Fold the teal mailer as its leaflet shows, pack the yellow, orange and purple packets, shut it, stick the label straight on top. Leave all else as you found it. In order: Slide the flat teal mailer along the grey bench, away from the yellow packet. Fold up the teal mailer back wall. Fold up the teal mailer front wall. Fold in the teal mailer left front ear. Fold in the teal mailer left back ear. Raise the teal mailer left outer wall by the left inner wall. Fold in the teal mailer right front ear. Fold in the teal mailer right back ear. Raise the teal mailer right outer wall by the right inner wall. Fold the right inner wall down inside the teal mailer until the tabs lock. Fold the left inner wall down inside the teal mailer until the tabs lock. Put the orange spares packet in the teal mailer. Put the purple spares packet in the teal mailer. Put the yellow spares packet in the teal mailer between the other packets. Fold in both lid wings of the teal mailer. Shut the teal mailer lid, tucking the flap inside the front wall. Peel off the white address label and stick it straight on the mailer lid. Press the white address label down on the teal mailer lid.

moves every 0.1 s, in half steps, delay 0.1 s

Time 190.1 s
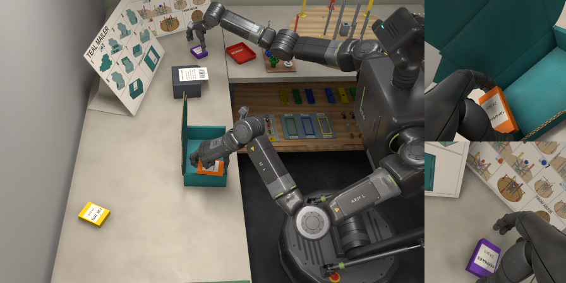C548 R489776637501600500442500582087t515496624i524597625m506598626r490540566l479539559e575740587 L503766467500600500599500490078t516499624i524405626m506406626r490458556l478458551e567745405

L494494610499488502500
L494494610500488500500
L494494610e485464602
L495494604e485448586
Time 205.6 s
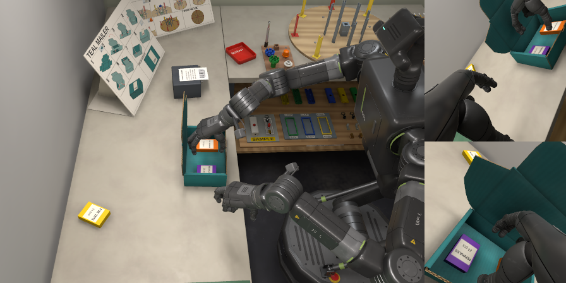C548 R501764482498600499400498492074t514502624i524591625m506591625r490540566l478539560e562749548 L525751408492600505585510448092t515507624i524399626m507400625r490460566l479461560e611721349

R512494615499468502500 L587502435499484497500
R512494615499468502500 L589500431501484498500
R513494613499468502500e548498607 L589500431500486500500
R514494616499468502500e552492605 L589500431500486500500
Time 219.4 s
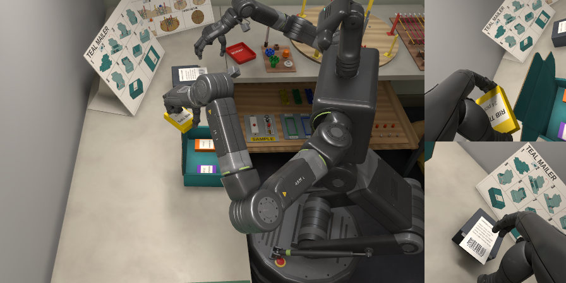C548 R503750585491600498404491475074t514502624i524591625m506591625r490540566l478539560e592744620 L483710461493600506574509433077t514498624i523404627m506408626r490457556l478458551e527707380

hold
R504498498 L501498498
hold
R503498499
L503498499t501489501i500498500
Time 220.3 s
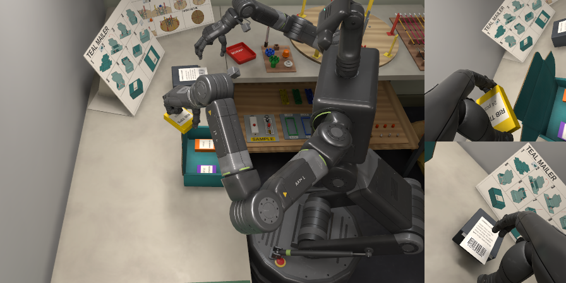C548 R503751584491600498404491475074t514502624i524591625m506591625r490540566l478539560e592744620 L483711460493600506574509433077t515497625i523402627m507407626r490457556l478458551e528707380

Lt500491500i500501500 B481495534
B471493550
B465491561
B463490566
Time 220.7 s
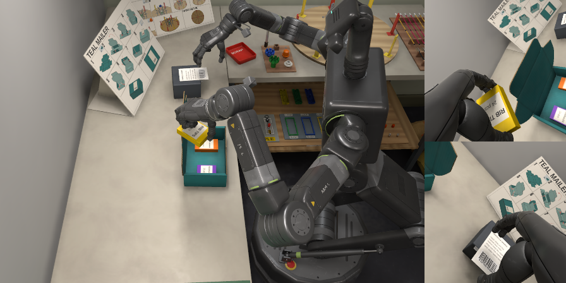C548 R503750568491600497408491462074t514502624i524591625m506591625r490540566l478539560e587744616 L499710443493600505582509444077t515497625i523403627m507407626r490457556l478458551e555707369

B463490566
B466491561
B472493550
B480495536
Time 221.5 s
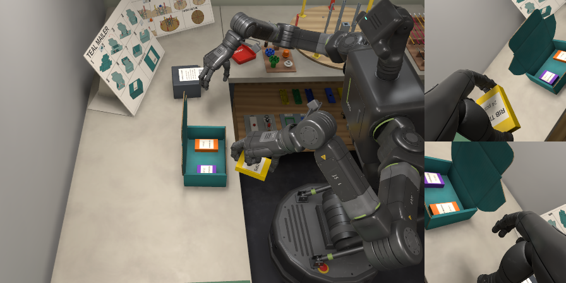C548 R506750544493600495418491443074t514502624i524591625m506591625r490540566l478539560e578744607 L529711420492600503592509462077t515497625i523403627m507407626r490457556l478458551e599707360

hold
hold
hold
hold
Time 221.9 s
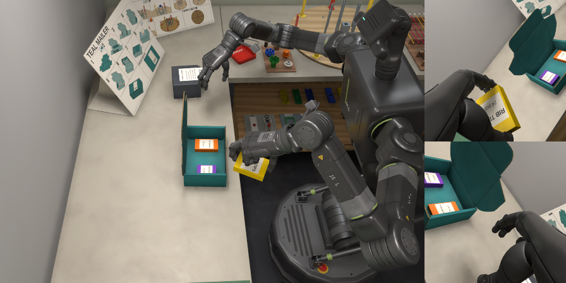C548 R507750544492600495418491443074t514502624i524591625m506591625r490540566l478539560e578744607 L529710420492600503592509462077t515497625i523403627m507407626r490457556l478458551e599707360

hold
L488524533
L475550565500496500500
L467566585499492497500
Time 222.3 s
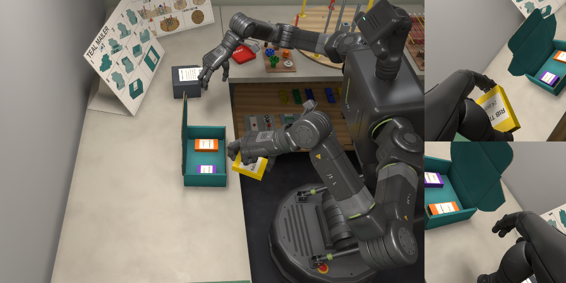C548 R507750544492600495418491443074t514502624i524591625m506591625r490540566l478539560e578744607 L527715426492600503593509463077t515497625i523403627m507407626r490457556l478458551e595708361

L464564586499486497500
L467564585499484497500
L468566584499482497500
L469564582499484497500e431506556
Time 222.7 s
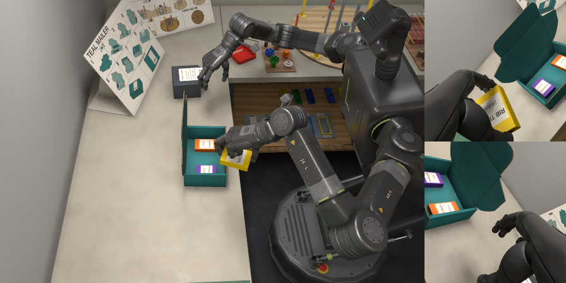C548 R506750544493600495418491443074t514502624i524591625m506591625r490540566l478539560e578744607 L519729443494600502596506473077t515497625i523403627m507407626r490457556l478458551e581710370

L466564583499484497500
L466562583499484497500
L466566583499482497500
L466566583499482497500
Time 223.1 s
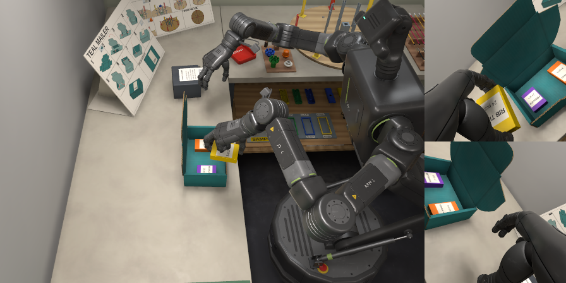C548 R506750544492600495418491443074t514502624i524591625m506591625r490540566l478539560e578744607 L512743460497600501599503484077t515497625i523403627m507407626r490457556l478458551e567713383

R503496499 L466566583499484497500
L467564581499484497500
L467564581499484497500e454524587
L467564581501488498500e461524587
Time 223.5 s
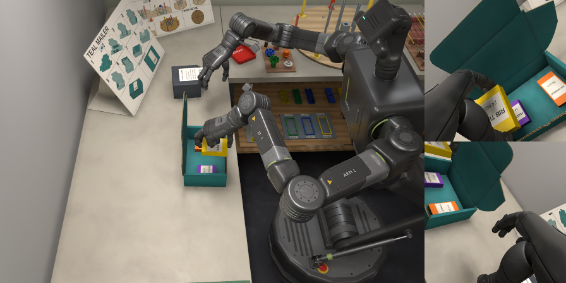C548 R506750544492600495418491443074t514502624i524591625m506591625r490540566l478539560e578744607 L505756476500600500600500496077t515497625i523403627m507407626r490457556l478458551e556718401

L469560575500494500500e470526580
L481538547e484518554
L494514517
L501498498502500501500
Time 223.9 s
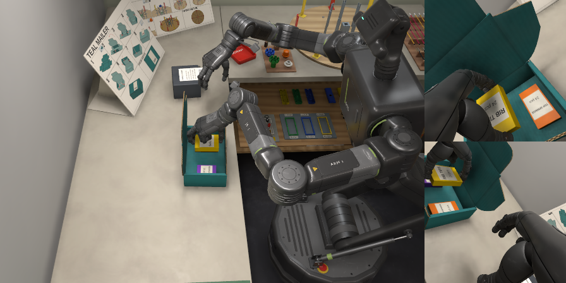C548 R506750544492600495418491443074t514502624i524591625m506591625r490540566l478539560e578743607 L500765487500600499600500499077t515497625i523403627m507407626r490457556l478458551e552722412

hold
L501496498
L498514499
L497548498500502500500
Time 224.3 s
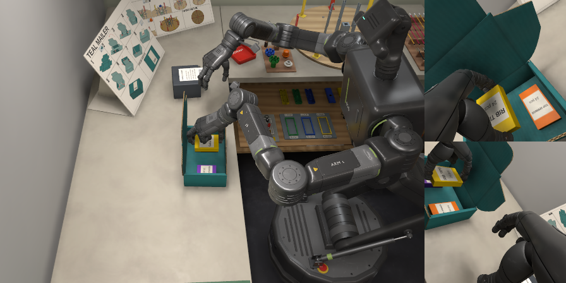C548 R506750544493600495418491443074t514502624i524591625m506591625r490540566l478539560e578744607 L500766487500600500600500499077t515497625i523403627m507407626r490457556l478458551e552722412

L498576496
L499588494500502500500
L499574497e504536500
L502552497
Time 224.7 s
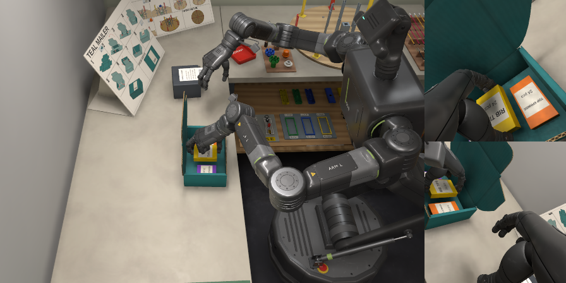C548 R506750544493600495418491443074t514502624i524591625m506591625r490540566l478539560e578744607 L499782487500600500600500497077t515497625i523403627m507407626r490457556l478458551e553731412

L503526499t499496500m500505500
Lt500499500m500501500
Lt500501500i500499500m500499500
Lt500501500i500498500m500498500
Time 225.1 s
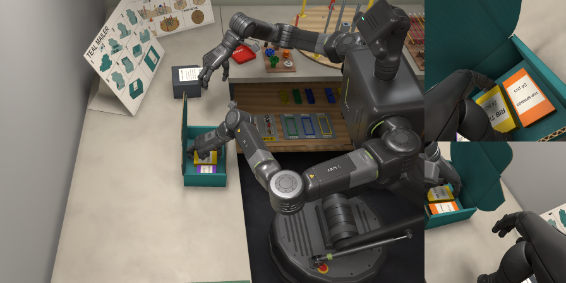C548 R507750544492600495418491443074t514502624i524591625m506591625r490540566l478539560e578744607 L499786487500600500600500497079t515498625i523403627m506406626r490457556l478458551e554733412

Lt500502500i500497499m500498500
Lt500503500i500497499m500497500
Lt500503500m500496500
Lm500496500
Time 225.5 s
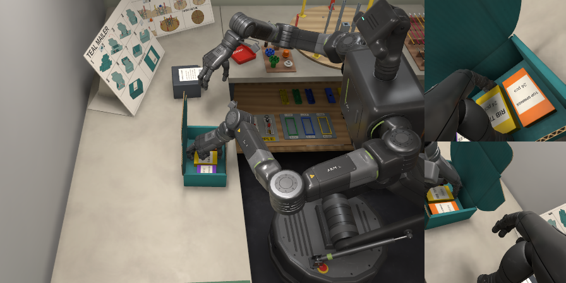C548 R507750544493600495418491443074t514502624i524591625m506591625r490540566l478539560e578744607 L499786487500600500600500497084t515502624i523402627m506403626r490457556l478458551e554733412

Li500496499m500496500
hold
L501494498500500507500i500496499
L504488498501500520500i500501500
L507480497501500524500i500503501m500499499
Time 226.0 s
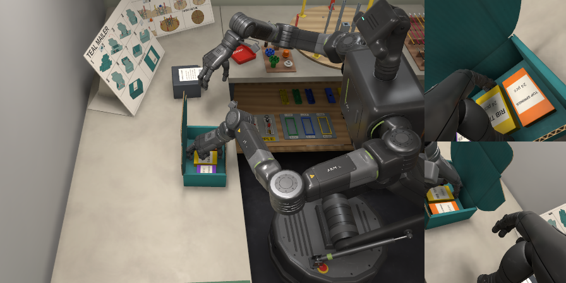C548 R506750544493600495418491443074t514502624i524591625m506591625r490540566l478539560e578744607 L499786487497600500600503497088t515502624i523398626m507400626r490457556l478458551e554733411

L506470499t500504500r500502503l500501503
L501462498i500501500r501503504
L498460499r500502506l501502506
L501468498t500501500i501499499l500501503
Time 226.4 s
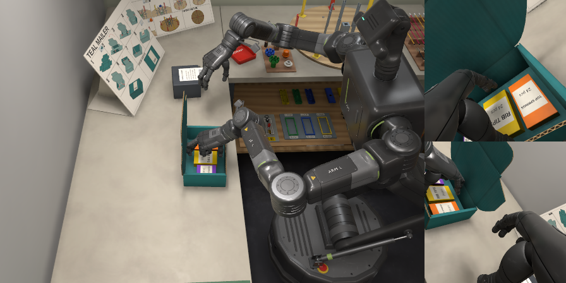C548 R507750544492600495418491443074t514502624i524591625m506591625r490540566l478539560e578744607 L499780487488599500599512497090t515506624i523403627m507399625r490460559l478459554e554731410

L501482498i501495498l500500503
Lr500500502l500500502
Lr500500502
Lr500500502
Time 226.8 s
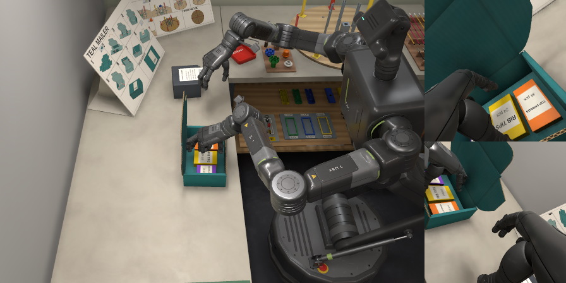C548 R506750544493600495418491443074t514502624i524591625m506591625r490540566l478539560e578744607 L499777487488599500599512497090t515506624i523403627m507399625r490460564l478460558e554730410

Lr500500502l501500501
hold
hold
Lr500500501l500501501
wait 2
R490498505500494500500t501506500i500495500m500495500 L503460488500504500500t500495500i500498498m500506500e501472487
R479500510500490500500t501512500i500489500m500489500 L505424474500508500500t500489500i500504498m500512500e504454472
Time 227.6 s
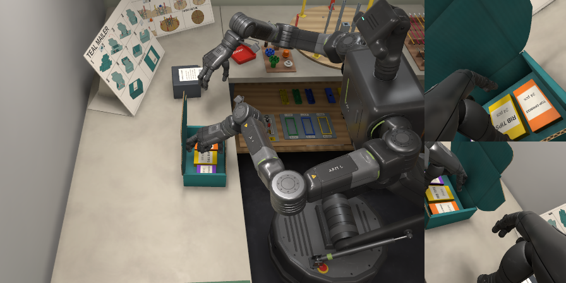C548 R506751545493600495419491442072t515503624i524590625m506590625r490540566l478539560e578744607 L499775486488599500599512496088t515505625i523404627m507401625r490460566l478461560e554729409

R483498508500492500500t500512500i500488500m500488500 L508414450500516500500t500489500m500512500e516452441
Rt500512500i500489500m500488500 L515440429499522497500t500490500i500504498m500512500e532468421
Rt500503500i500499500m500498500 L516456408501526498500t500490500i500506499m500512500e548478403
Rt500499500i500498500m500498500 L516466401501528498500t500490500i500511500m500512500e558484402
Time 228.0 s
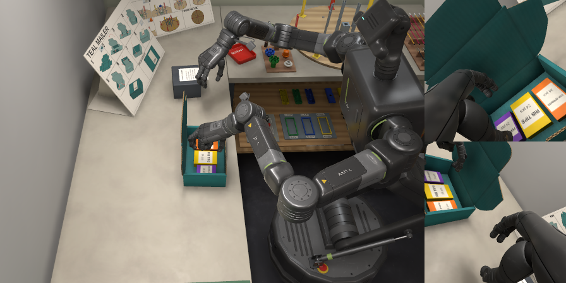C548 R503750546493600494421491439045t515517624i524577626m506577626r490540566l478539560e577743606 L501761473489599501598511483064t515492625i523409625m506417625r490460566l478461560e560721394

R503498499t500502500i500497500m500498500 L517476399499528497500t500490500i500512500m500505500e566490405
Rt500503500i500497500 L516474401500528500500t500492500i500512500m500505500e570488414
Rt500501500i500498500 L516476401500526500500t500499500i500501500r500500499
Rt500501500i500499500m500499500 L515476398499526497500t500501500i500501500m500502500r501500500
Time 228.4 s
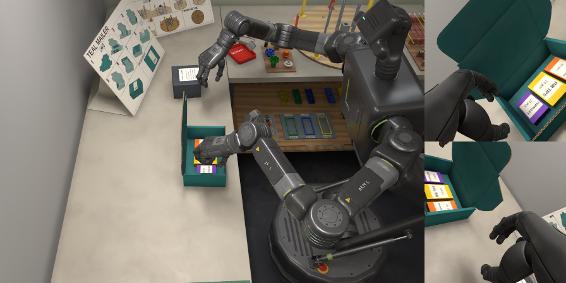C548 R503751546493600494421491440042t515518624i524575626m506575626r490540566l478539560e577744606 L504757453490599503593511465043t515482625i523423625m506425625r490460566l478461560e574719376

Rt500505499i500496499m500497499r500500499l501501499 L517474399499528497500t500500499i500501500r501500500
Rt500501500i500499500m500499500r500500501l501500500 L517476399499526497500t500494499i500505500m500502500r500500499l501500499
Rt500501500 L517476399500520500500t500498500i500502500m500501500r499500500l501500500
Rm500501500r500500501 L516478405500514500500t500499500m500501500
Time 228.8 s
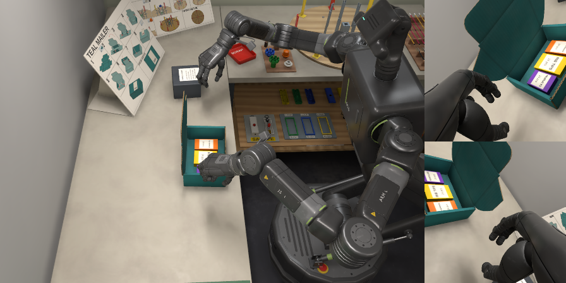C548 R503750546493600494421491440039t515520624i524574625m506573625r490540566l479539560e577744606 L507752433492600505586509449039t515480624i523425625m506426625r490460565l479461559e588717365

Rm500501500 L512484441i500501500m500499500
hold
hold
hold
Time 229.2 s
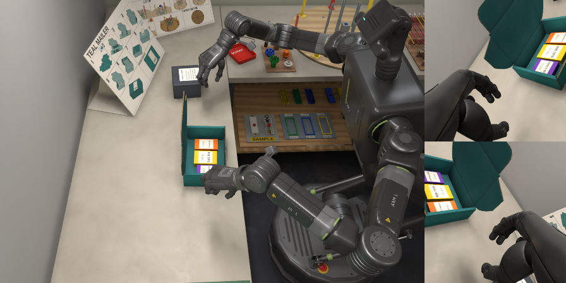C548 R503750546493600494421491440040t515519624i524574626m506574625r490540566l479539560e577744606 L509751425492600505584509447040t515480624i523426625m506426625r490460566l479461560e593717362

hold
hold
B500501499
B501508493
B502519483
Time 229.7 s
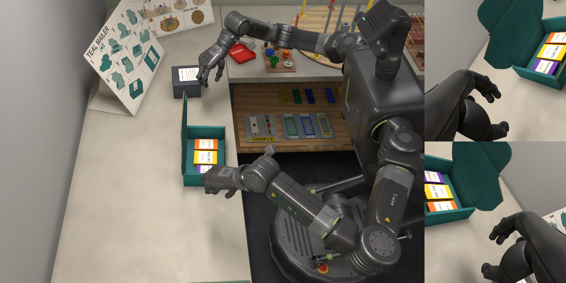C548 R503750546493600494421491440040t515519624i524574626m506574625r490540566l479539560e578744606 L509750426492600505584509446040t515480624i523426625m506425625r490460566l479461560e592717361

B502525478
B502520483
hold
L502494508
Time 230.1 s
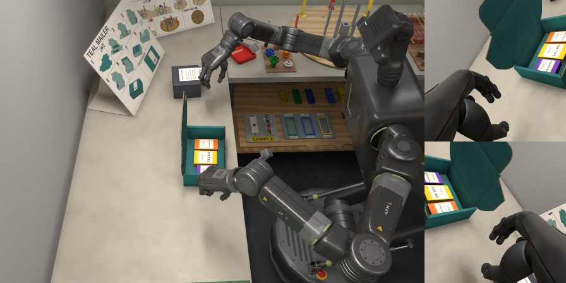C548 R506750542493600495418491444040t515519624i524574626m506574625r490540566l479539560e583744601 L505751422493600506581509442040t515480624i523426625m506425625r490460566l479461560e586717356

hold
hold
hold
hold
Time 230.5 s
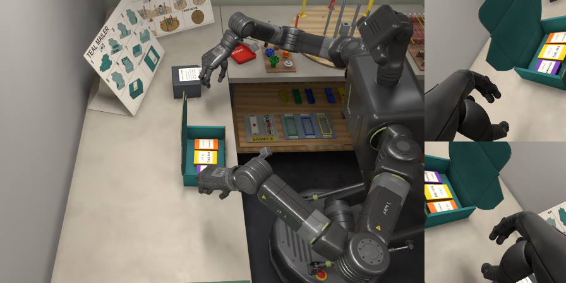C548 R506751545493600495418491444040t515519624i524574626m506574625r490540566l479539560e582744601 L505750425493600505581509442040t515480624i523426625m506425625r490460566l479461560e586717356

hold
hold
hold
R492498495500490507500 L492496509498510506500
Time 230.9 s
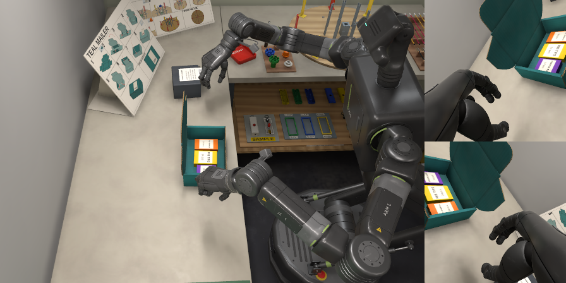C548 R506750544493600495418491444040t515519624i524574626m506574625r490540566l479539560e582744601 L505750424493600505581509442040t515480624i523426625m506425625r490460566l479461560e586717356

R483498486502478516500 L483496515497520515500
R481498485504470519500 L480498516497530519500
R488498490503468521500 L488500511498532522500
R493496493502468523500 L493498507497534524500
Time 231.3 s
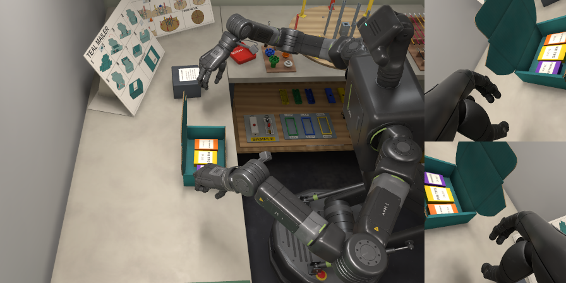C548 R502750542484599495429485432040t515519624i524574626m506574625r490540566l479539560e582745600 L501750427484599505570515431040t515480624i523426625m506425625r490460566l479461560e584719357

R494498494502468523500 L494496506497532524500
R494498494504466524500 L493498507497534524500
R493498493504466524500 L493500507498534522500
R493500493504466524500 L493500507498534522500
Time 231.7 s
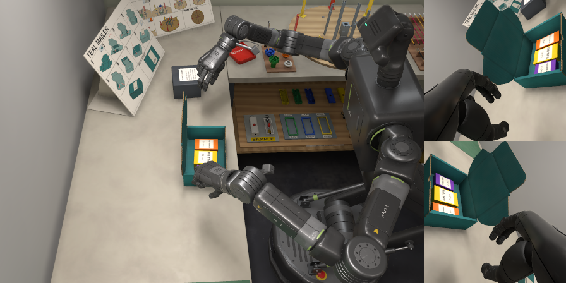C548 R500750540470595492449476417040t515519624i524574626m506574625r490540566l479539560e583747600 L499750428470595509549523416040t515480624i523426625m506425625r490460566l479461560e585722357

R493500493502466523500 L491498506498534522500
R492498495503466521500 L493498507497534524500
R492498495505466522500 L493498507497534524500
R493498493504466524500 L493500507497532524500
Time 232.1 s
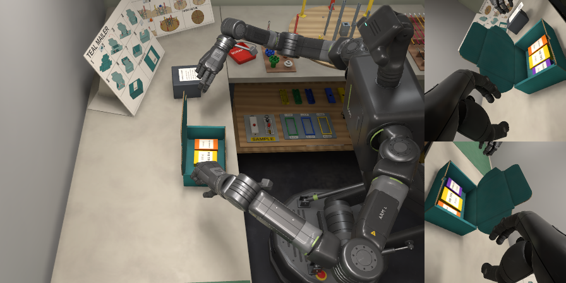C548 R498750539458590485474473407040t515519624i524574626m506574625r490540566l479539560e582749598 L497750430458589515524527407040t515480624i523426625m506425625r490460566l479461560e584725358

R493500496504468524500 L491498506498532522500
R493500496504466524500 L492500505497534524500e485514512
R492500495505466522500 L491500506497534524500e484512514
R490498494503466521500 L491498506497534524500
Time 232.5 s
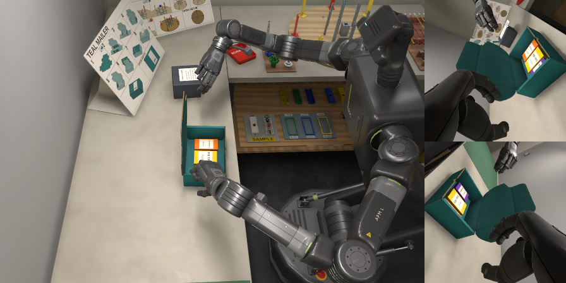C548 R495750537449582476501473404040t515519624i524574626m506574625r490540566l479539560e580751595 L494750431449582525497527404040t515480624i523426625m506425625r490460566l479461560e582728360

R491498496502466523500 L491498506497534524500
R491500496504466524500 L491500506497534524500
R491498496504466524500 L490500505497534524500
R492498495505468522500 L490500505496534521500
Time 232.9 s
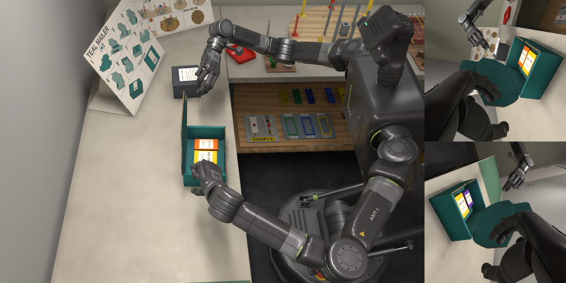C548 R493750536443574465528477407040t515519624i524574626m506574625r490540566l479539560e576751591 L492750433443574536471523407040t515480624i523426625m506425625r490460566l479461560e578732364

R492500495505468522500 L490498505496534521500
R489500495504468524500 L491498506497532524500
R489500495502466523500 L491498506497532524500
R491498496505466522500 L490500505497532524500
